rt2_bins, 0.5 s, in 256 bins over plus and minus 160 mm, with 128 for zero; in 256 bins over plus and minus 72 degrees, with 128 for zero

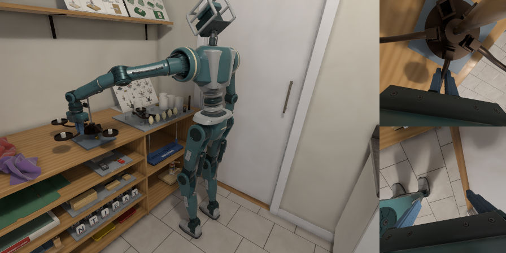R 83 -329 482, 0 0 -100, 0 -100 0, 110. L 414 656 894, 1 -1 -100, -93 -38 -1, 10. Base. Camera -727 1040 1421, 60 -69 -41, -74 -67 5

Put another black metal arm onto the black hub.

0 128 128 128 128 128 128 0 128 128 128 128 129 128 197 128 128 128
